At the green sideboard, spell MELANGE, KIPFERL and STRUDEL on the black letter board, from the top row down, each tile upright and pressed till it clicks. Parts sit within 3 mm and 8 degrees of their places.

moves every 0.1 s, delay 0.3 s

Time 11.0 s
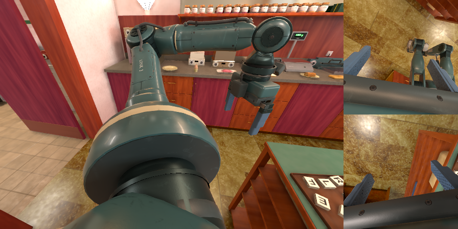C534 R606576166501600500480500598110e559533108 L550561327500600500520500402110e482513355 E578535

B504521494
B505522493
B505524492
B506526492
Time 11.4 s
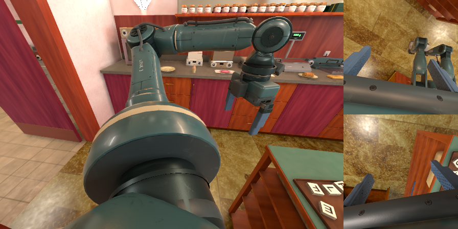C534 R606576166501600500480500598110e559533108 L550561327500600500520500402110e482513354 E578535

B506527492
B506528491
B506530490
B507531490
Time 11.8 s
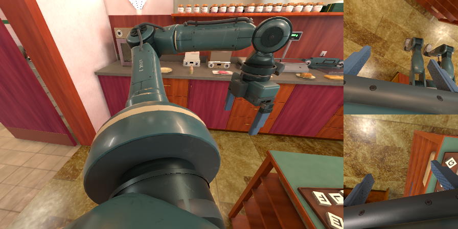C534 R606576166501600500480500598110e559533107 L550560327500600500520500402110e482513354 E578535

B507532490
B507534490
B507535489
B508535489
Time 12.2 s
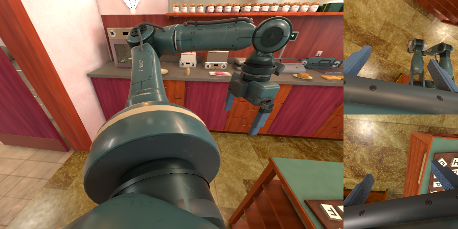C534 R606576166501600500480500598110e559533109 L550560327500600500520500402110e482513356 E578535

B508536489
B508537488
B508538488
B509538488
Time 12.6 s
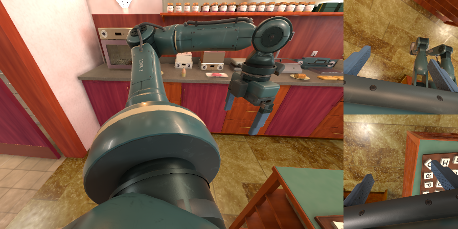C534 R606576166501600500480500598110e559533107 L550561327500600500520500402110e481513353 E578535

B509539488
B509539488
B508540488
B508540487
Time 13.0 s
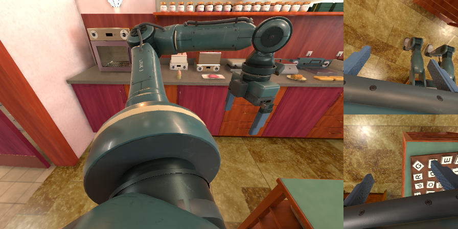C534 R606576166501600500480500598110e559533107 L550561327500600500520500402110e481513353 E578535

B509540487
B509540487
B509541487
B509541487
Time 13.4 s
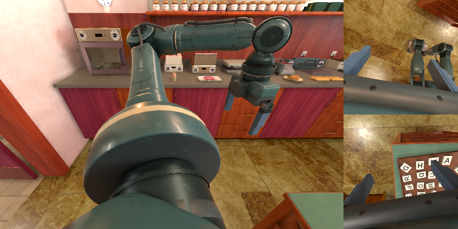C534 R606576166501600500480500598110e560533107 L550561327500600500520500402110e481513353 E578535

B509540488
B509540488
B508539488
B508539488
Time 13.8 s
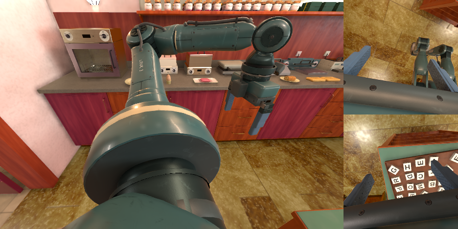C534 R606576166501600500480500598110e559533109 L550561327500600500520500402110e482513355 E578535

B508539488
B509538488
B509537488
B508536488
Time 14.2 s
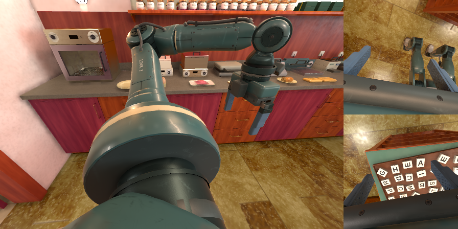C534 R606576166501600500480500598110e560533107 L550560327500600500520500402110e481513353 E578535

B507536488
B507535489
B508534490
B508533490
